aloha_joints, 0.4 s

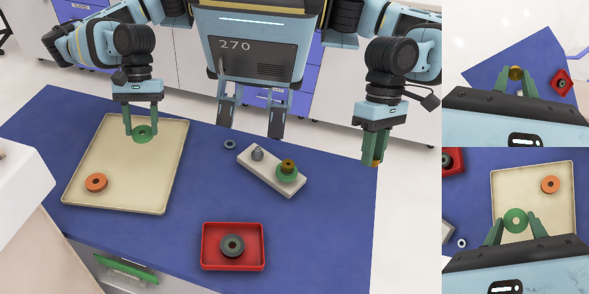R joints 93 52 -55 131 -117 95 56, 483 -209 103, 49 11 -86, 22 -98 0, 51. L joints 122 66 -81 125 -106 89 102, 496 314 140, 47 7 -88, 63 -72 27, 27. Torso joints 411. Base. Camera 1022 109 697, -65 -15 -74, -21 98 -1
[2.130, 1.155, -1.416, 2.182, -1.848, 1.559, 1.783, 0.25, 1.631, 0.909, -0.966, 2.283, -2.037, 1.664, 0.970, 0.46, 0.411, 0.000, 0.000, 0.000]

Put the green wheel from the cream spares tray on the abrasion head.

[2.130, 1.156, -1.416, 2.182, -1.849, 1.558, 1.783, 0.19, 1.706, 0.649, -1.059, 2.254, -2.063, 1.720, 1.007, 0.41, 0.411, 0.000, 0.000, 0.000]
